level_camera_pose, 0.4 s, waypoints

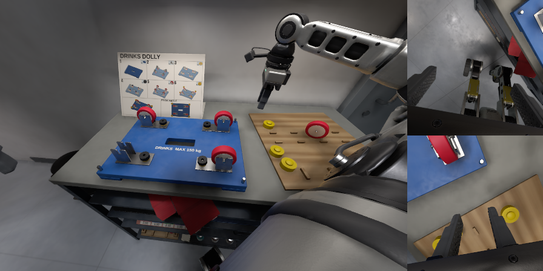R 207 236 443, -7 100 5, 28 -3 96, 38. L -327 154 80, 0 100 0, 83 0 56, 110. Base. Head -34 42. Camera 1261, 0 67 74, 100 0 0
R552559361493600505528497596038 L418538270500600500583500556110 B500500500 E500500

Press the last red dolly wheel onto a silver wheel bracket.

R588560358487599510547497588038
